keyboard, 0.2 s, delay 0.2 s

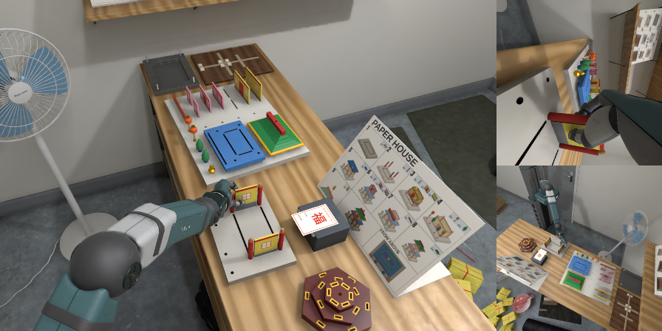R -15 858 691, 62 73 27, -29 -11 95, 2, tips 14 37 124, 24 53 125, 6 55 125. Base. Camera 928, 1 72 70, 100 -1 0

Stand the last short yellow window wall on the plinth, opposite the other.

> f3 x2
